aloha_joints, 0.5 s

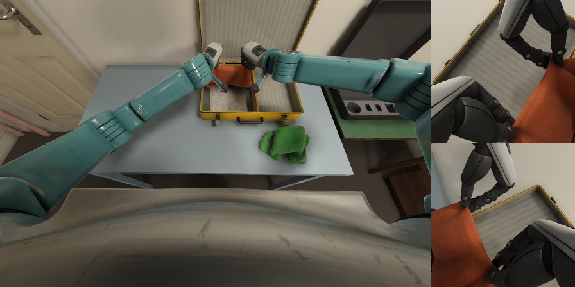R joints 85 37 -98 94 8 -35 64, 651 -114 164, 54 1 -84, 69 56 46, 0, tips 19 35 125, 22 52 126, 4 48 126. L joints 56 12 -59 87 -7 -58 47, 648 11 162, 54 1 -84, -80 31 -51, 0, tips 15 -40 125, 21 -52 126, 4 -50 125. Torso joints 302. Base. Head 1 66. Camera 130 1 554, 41 0 -91, 1 -100 0
[0.972, 0.209, -1.035, 1.515, -0.121, -1.008, 0.815, 0.00, 0.015, -0.040, 0.125, 0.021, -0.052, 0.126, 0.004, -0.050, 0.125, 1.481, 0.654, -1.710, 1.638, 0.142, -0.617, 1.120, 0.00, 0.019, 0.035, 0.125, 0.022, 0.052, 0.126, 0.004, 0.048, 0.126, 0.302, 0.000, 0.000, 0.000, 0.011, 1.151]

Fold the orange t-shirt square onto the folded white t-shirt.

[0.926, 0.226, -1.041, 1.571, -0.135, -1.039, 0.824, 0.00, 0.017, -0.055, 0.119, 0.020, -0.040, 0.122, 0.005, -0.046, 0.123, 1.445, 0.674, -1.707, 1.692, 0.124, -0.653, 1.130, 0.00, 0.017, 0.051, 0.120, 0.020, 0.041, 0.121, 0.004, 0.042, 0.123, 0.302, 0.000, 0.000, 0.000, 0.011, 1.151]
